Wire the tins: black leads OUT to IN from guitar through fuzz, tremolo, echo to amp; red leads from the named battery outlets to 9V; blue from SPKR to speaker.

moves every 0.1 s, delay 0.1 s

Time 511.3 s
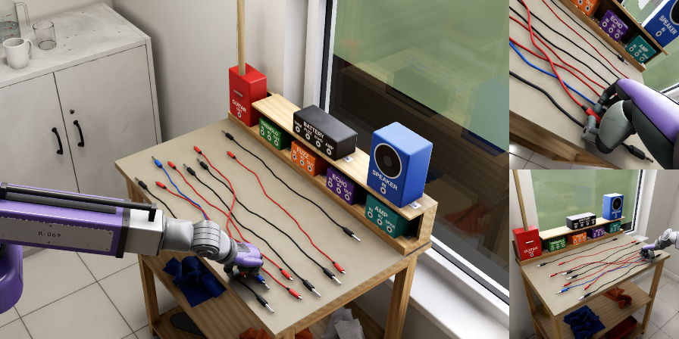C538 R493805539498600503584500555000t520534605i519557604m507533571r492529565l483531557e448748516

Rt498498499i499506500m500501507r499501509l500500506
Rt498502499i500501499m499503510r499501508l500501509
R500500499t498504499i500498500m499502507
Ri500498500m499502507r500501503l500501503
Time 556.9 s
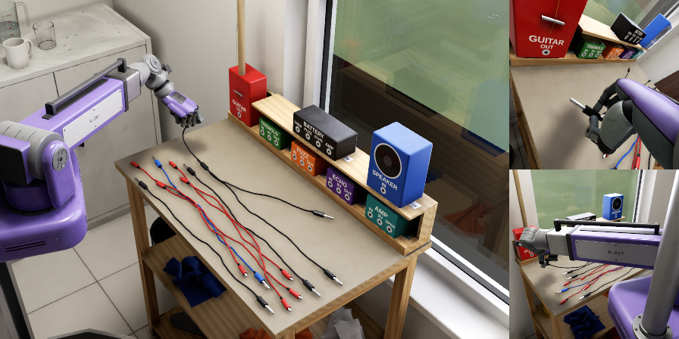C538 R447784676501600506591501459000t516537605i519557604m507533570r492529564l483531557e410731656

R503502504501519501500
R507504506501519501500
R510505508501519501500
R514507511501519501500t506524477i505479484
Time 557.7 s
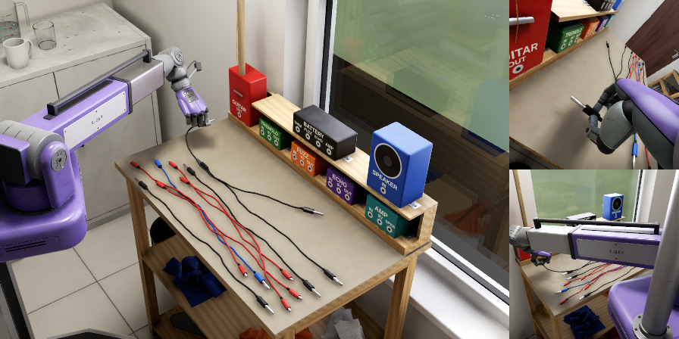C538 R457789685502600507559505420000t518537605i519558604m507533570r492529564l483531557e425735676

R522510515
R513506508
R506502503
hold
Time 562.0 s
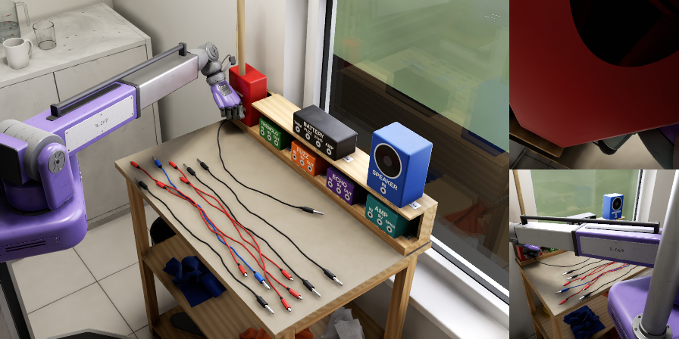C538 R482794703507599511556506418000t515536605i518561606m507533570r492529565l482531556e448740696

R494496495t501493501i499506500m500502505r500500503l500500505
R493493494t502494500i499504500m500501511r499502510l500500509
R492490494t502500499i500500499m500502511
R489486491500501500500m499502509l500501507
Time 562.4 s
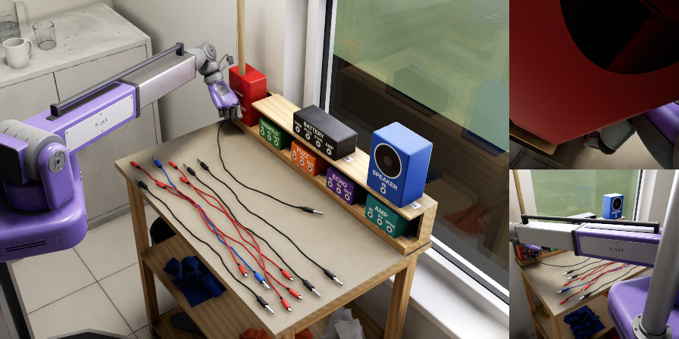C538 R480792702506599511556506418006t516529605i518566606m507533577r492529571l482531562e447739695

R486484486500502499500m499502507r500501503
R489487476501505498500i500499500m500501503r500501503l500502504
R496493466501508497500i500499500m500501503l500501502
R505498456502511496500r500500502l500501502
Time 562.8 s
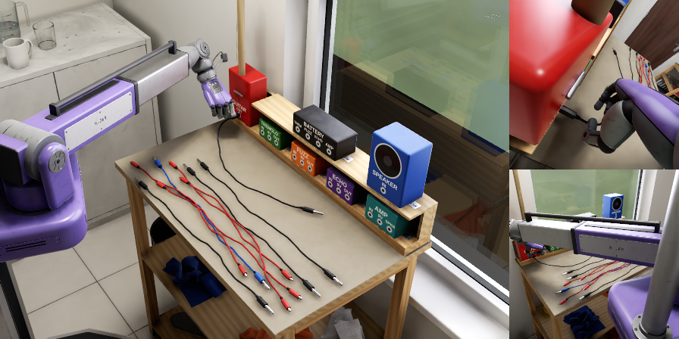C538 R476787695509599512553505415003t517531604i518564605m506535585r492531576l482532568e442734689

R512501449502512495500l500500502
R519502447501513495500l500500502
R524502448501514495500
R528503450501514495500
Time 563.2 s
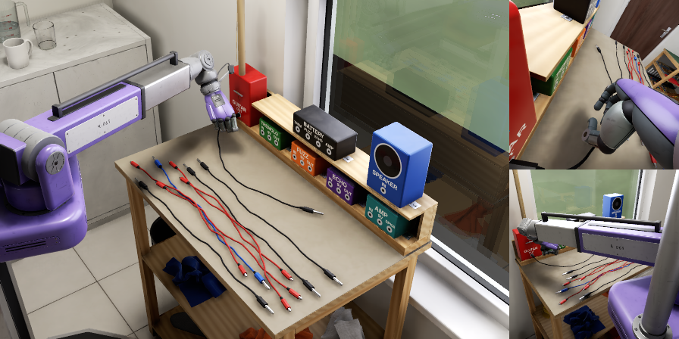C538 R482788675517598512538505407003t517532604i518564605m506536586r491531578l482532570e445735674

R529503450500514494500
R529503451500514494500
R529503451500514494500
R529503451500513495500
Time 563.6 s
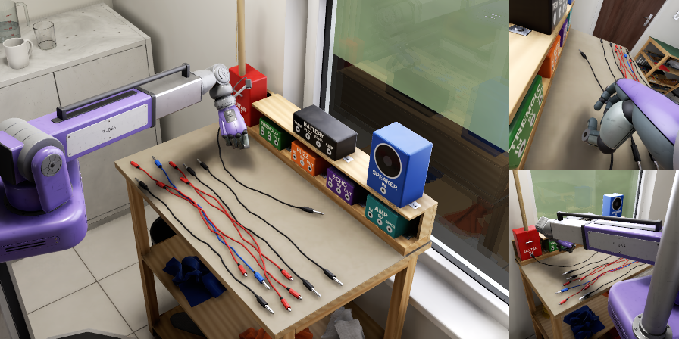C538 R494789655527596509519504402003t517532604i518564605m506536586r492531578l482532570e455737659

R529503451499513495500
R529502452499513494500
R529503452499513494500
R528503452498513494500
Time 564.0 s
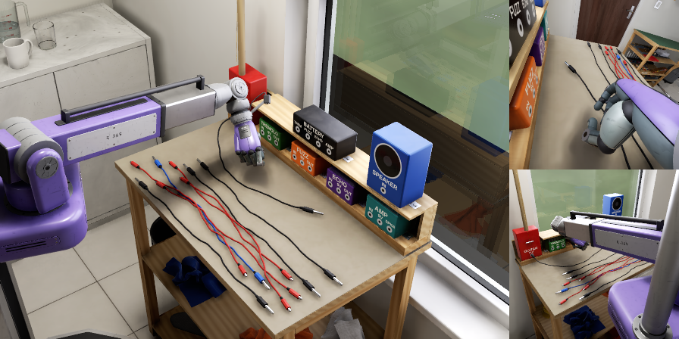C538 R507791635535594503501503400003t517532604i518564605m506536586r492531578l482532570e466740646

R528503451498514494500
R528503451498514494500
R527504452498513495500
R523505458498511496500
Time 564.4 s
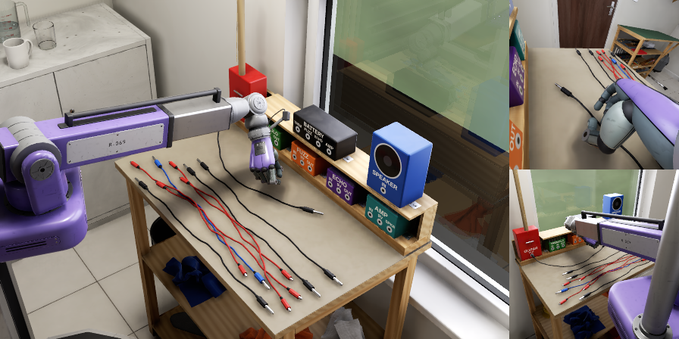C538 R519793615542591494482501402003t517532604i518564605m506536586r492531578l482532570e478743633

R520507465498509496500
R515510477499506497500
R511512488499504498500
R506509496
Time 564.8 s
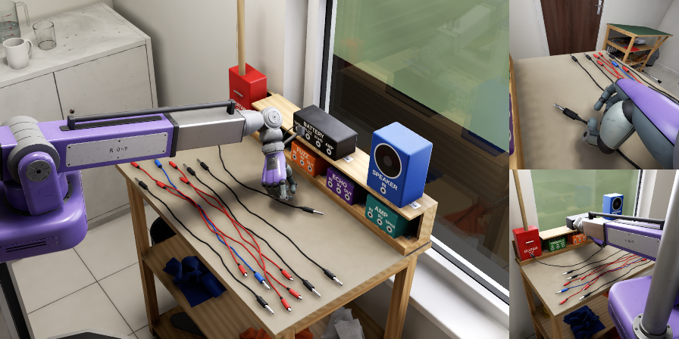C538 R527796603544589487471501404003t517532604i518564605m506536586r492531578l482532570e488747624

hold
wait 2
R499499499
hold
hold
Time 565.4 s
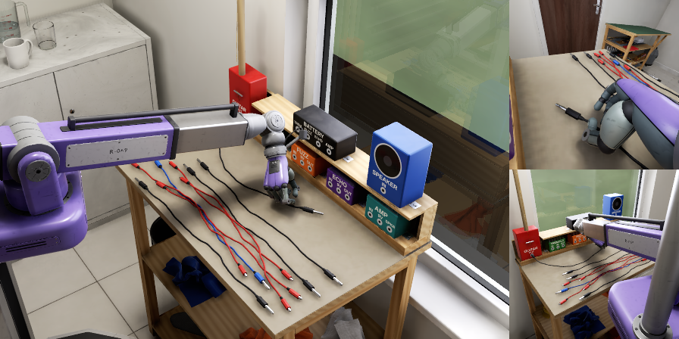C538 R528798602545588486470500405003t517532604i518564605m506536586r492531578l482532570e489750624

R499499499
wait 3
R504502497
R509506496500501500500
R512509495
R511510496
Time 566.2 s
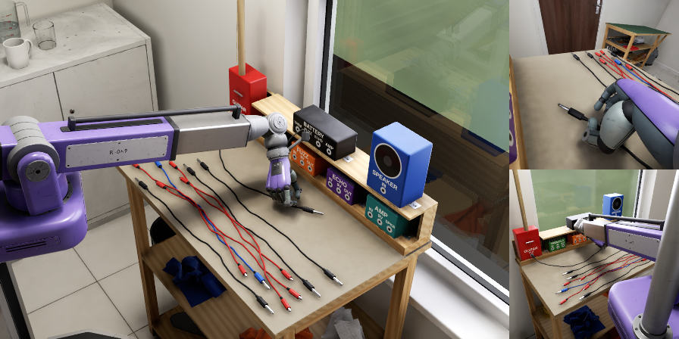C538 R530800602545588486469500405003t517532604i518564605m506536586r492531578l482532570e491751624

R507511496
R504511498
R501510498
R500508499
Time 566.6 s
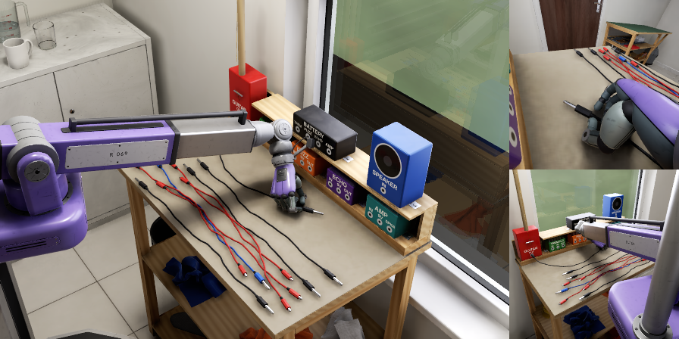C538 R533805601545588486469500405003t517532604i518564605m506536586r492531578l482532570e495755623

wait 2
Rt500501500i500499500
Rt500505501i500496500
hold
Ri500496500
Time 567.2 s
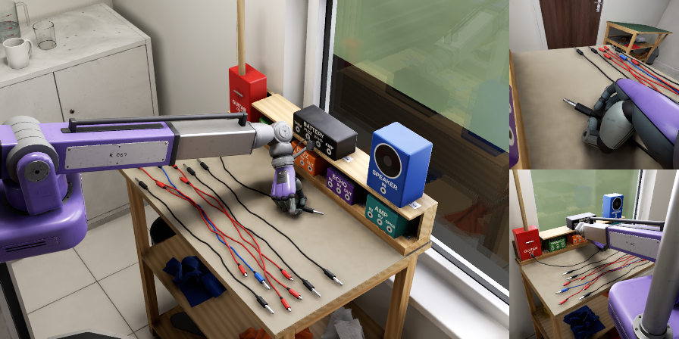C538 R533806600545588486469500405001t518533604i519562604m506536586r492531578l482532570e495757623

Ri501496499
Rt499502500i501495499
Rt499502500
Rt499498500i501496499
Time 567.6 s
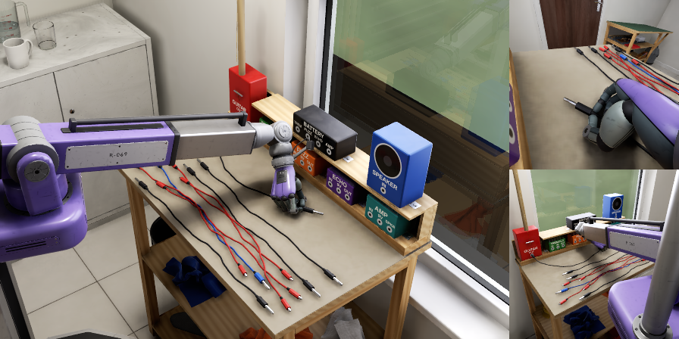C538 R533806601545588486469500405000t519536604i519557604m506536586r492531578l482532570e495757623

Rt499500499i500499499r500500499
Rt499504498i500496497m500499496r500499496l501499497
Rm500498496l502499496
Rm500498496r500499496
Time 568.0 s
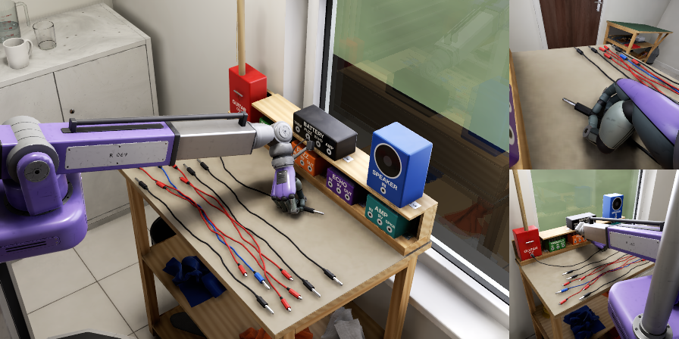C538 R533806601545588486469500405000t519536603i519555603m506536586r492531578l482532569e495757623

Rm500498496r500499496l502499496
Ri501496498m500498496r500499496l501499496
Rt500503499m500499496r500499496
Rm500499496r500499496l501500497
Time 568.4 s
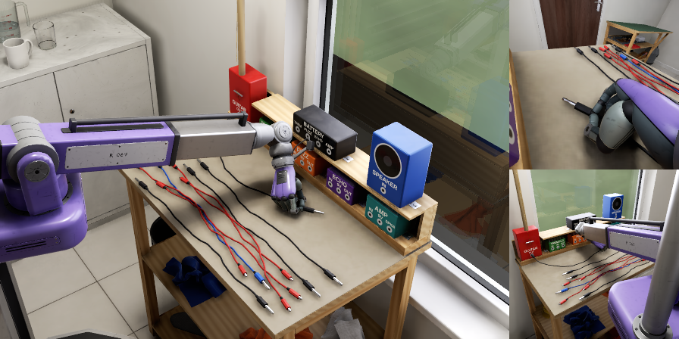C538 R533806601545588486469500405000t519538603i519555603m506533580r492530573l483530564e495757623

Rm500499496r500499496
hold
Rt499503499m500500497r500500496l500501499
hold
Rt500507497i501492496
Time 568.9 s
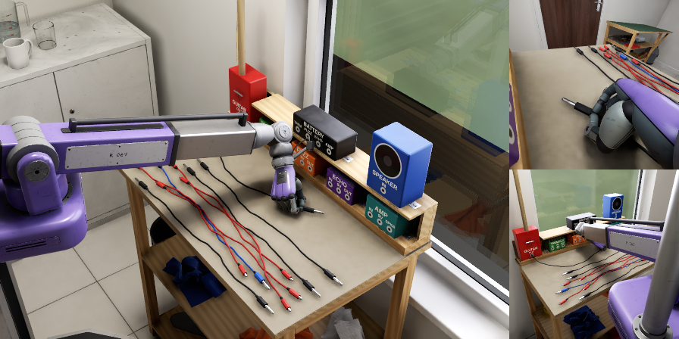C538 R533806601545588486469500405000t519538603i520555603m506532575r492529569l484530560e495757623

R500498499t500512493i502488491
R500495499t501515491i503485489m500500498r500500497l501500500
R499491499t501514492i503487491m500500497l500500499
R496486500500499500500t501510495i501492495m500500497r500500496l500500498
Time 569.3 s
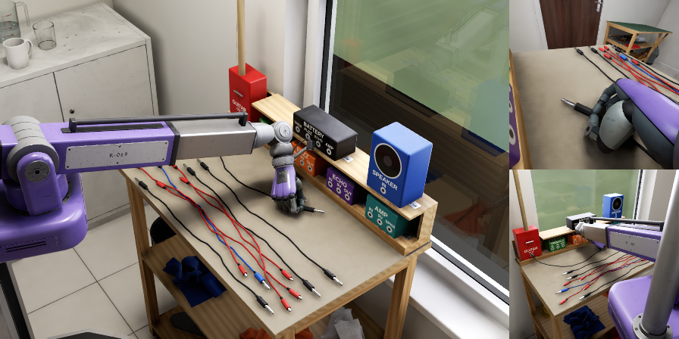C538 R533805601545588486469500405000t518539603i520553602m507532574r492529567l483531559e495756623

R493480501500497500500t501508496i501494497m500500497
R488478506501493500500
R484481513502487501500i500494496
R481488518502483501500t502509495
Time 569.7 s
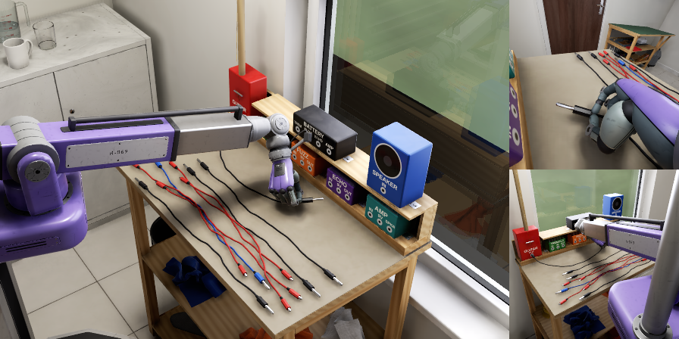C538 R531798602545588488474501404000t517538604i521553602m507532570r492529564l483531557e491750623

R479491522502480501500
R478493524502480502500
R479494524502480502500
R479494524502480502500
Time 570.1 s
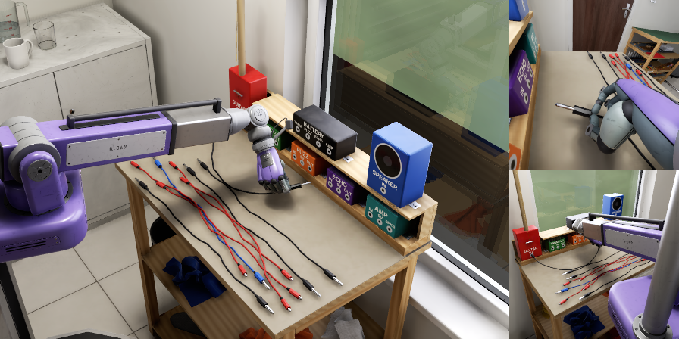C538 R523795611544590502499503400000t517538604i521553602m507532570r492529564l483531557e477746624

R479494524502479502500
R480494524502479502500
R479495525502480502500
R483496523501481502500
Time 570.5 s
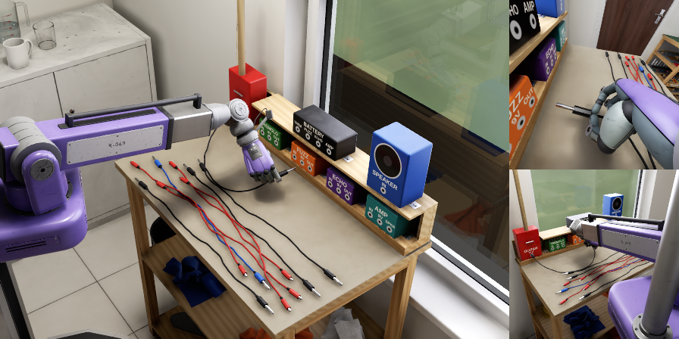C538 R514793622539591516528505404000t517539605i521553602m507532570r492529564l483531557e464742625

R489499520501483502500
R498502516501486502500
R506506512501491501500
R509506508
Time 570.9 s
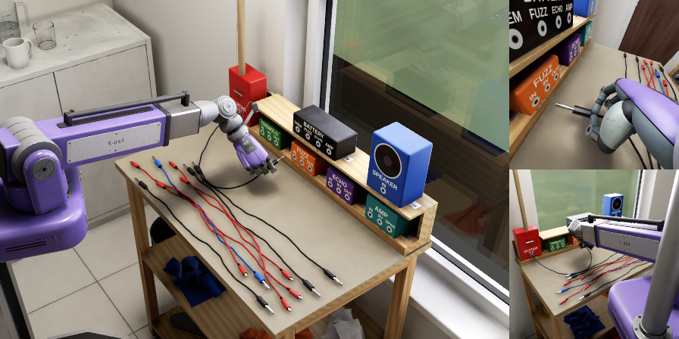C538 R509792632531591526550507414000t517539605i521553602m507532570r492529564l483531557e457741625

R505503503501499500500
hold
hold
hold
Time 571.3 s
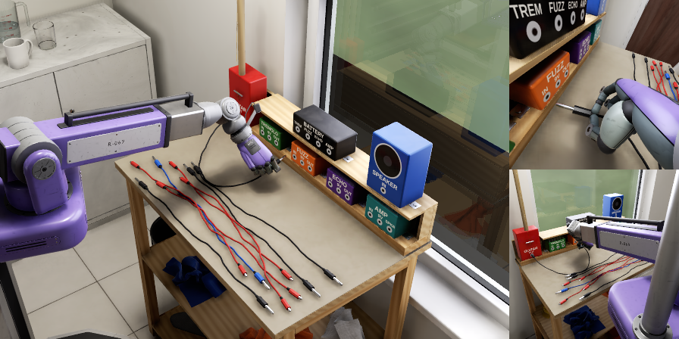C538 R511794634530591527553508416000t517539605i521553602m507532570r492529564l483531557e459743626

R501498498499501502500
R501498498498502504500
R501499497497504505500
R500499497497505506500
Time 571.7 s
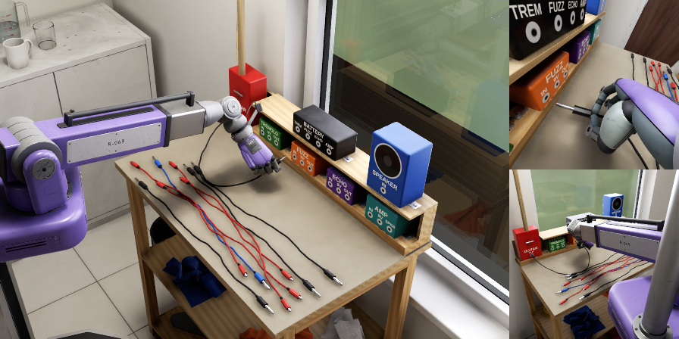C538 R511794634528592526552508415000t517539605i521553602m507532570r492529564l483531557e461742627

R501499497497505506500
R501499498497504504500
R500499498498502502500
hold
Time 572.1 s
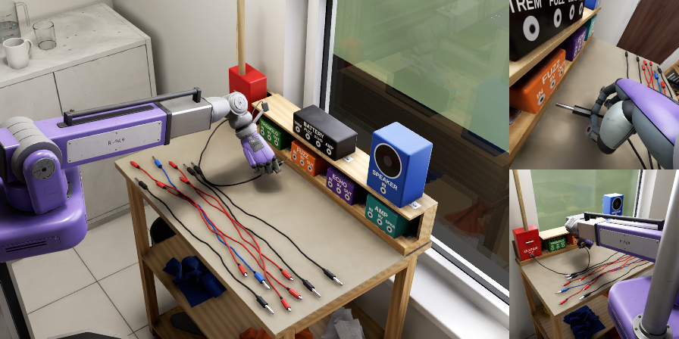C538 R512794633523595520546508411000t517539605i521553602m507532570r492529564l483531557e465741630

hold
hold
R503499502500500501500
R506499504
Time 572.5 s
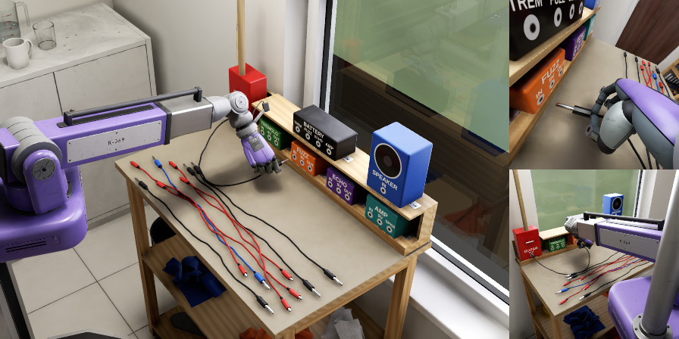C538 R512794633522596519545507411000t517539605i521553602m507532570r492529564l483531557e465741630

R508499505
R508499505
R507499504
R506499503
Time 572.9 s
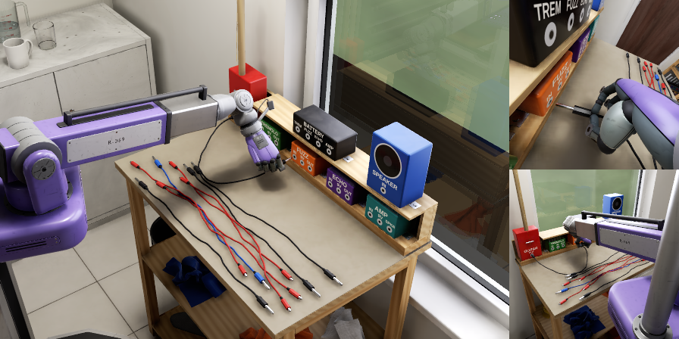C538 R515794635521596519545508411000t517539605i521553602m507532570r492529564l483531557e469741633

R505499503
R505499504
R506499506500499501500
R507499507500497501500
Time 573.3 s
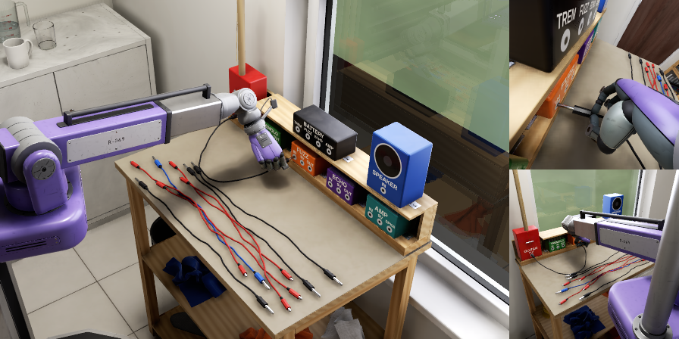C538 R517794637521596519545508411000t517539605i521553602m507532570r492529564l483531557e471741635

R507499506501496500500
R508499506501495499500t502509494i500493495
R509499506t502511493i500491494
R509499505500498500500t502513492i501490493
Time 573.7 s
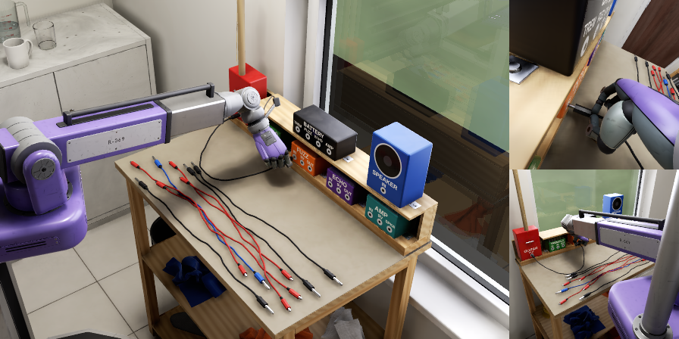C538 R520794640520596521550508414000t516539604i521553602m507532570r492529564l483531557e474741636

R508499505t503514491i502489492
R508500506t503516490i502488491
R507500505t504517489i503486490
R506500504
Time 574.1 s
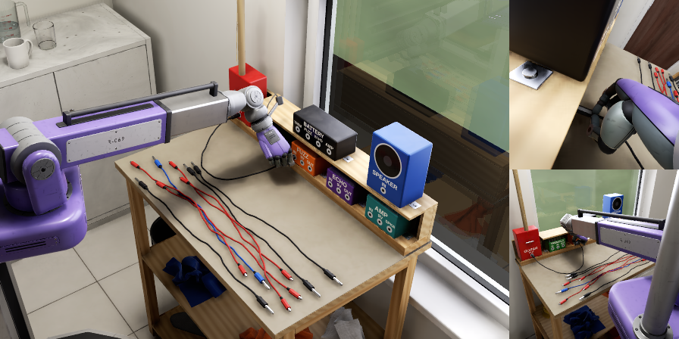C538 R522794642519596521550508414000t515539604i520553602m507532570r492529564l483531557e476741638

hold
hold
R504500502t504514490i503488491m500500502r499500500l500500502
R502500501t503507495i501496497m500500503r500500503
R501499500t502497500i499506501m500502510r499501509l500499509
